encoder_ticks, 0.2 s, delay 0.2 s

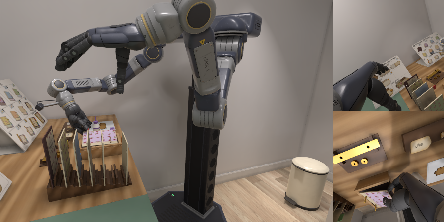R joints 48 56 -68 62 85 -103 98, 476 -199 77, -20 93 -31, -21 -35 -91, 4, tips 15 33 124, 16 61 125, 6 43 66, -10 40 59, -22 40 54. L joints 19 56 -2 83 57 -94 -23, 599 177 338, 20 -45 -87, -73 52 -44, 96, tips 15 12 123, 21 -106 124, 4 -106 125, -13 -107 122, -28 -104 102. Torso joints 594. Base. Camera 781 568 371, -69 -67 -25, -70 71 2
2595,2680,1270,2749,3017,878,3167,4,15,33,124,16,61,125,6,43,66,-10,40,59,-22,40,54,2266,2680,2029,2990,2697,984,1791,96,15,12,123,21,-106,124,4,-106,125,-13,-107,122,-28,-104,102,594,0,0,2048

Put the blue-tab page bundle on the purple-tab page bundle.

2598,2690,1275,2725,3017,870,3145,5,15,33,124,16,61,126,6,43,73,-10,40,63,-22,39,58,2266,2680,2029,2990,2697,984,1791,96,15,12,123,21,-106,124,4,-106,125,-13,-107,122,-28,-104,102,594,0,0,2048
